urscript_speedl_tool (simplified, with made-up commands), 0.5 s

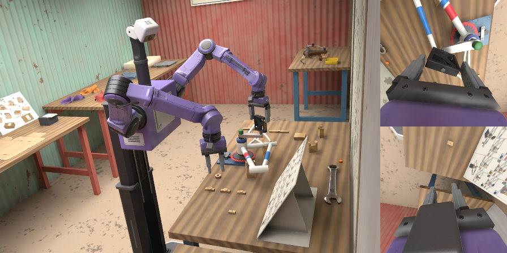R 16 651 1231, 0 100 0, 100 0 5, 39. L 283 679 1782, 0 100 0, -69 0 72, 87. Base. Camera 933, -5 35 93, 99 13 0

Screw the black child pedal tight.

right: speedl(in_tool([0.000, 0.000, 0.000, 0.00, 0.00, 0.00]), a=5)
right: rq_move(148)
left: speedl(in_tool([0.001, 0.002, 0.001, 0.00, 0.00, -2.04]), a=5)
left: rq_move(18)
set_base([0.000, 0.000, 0.000])
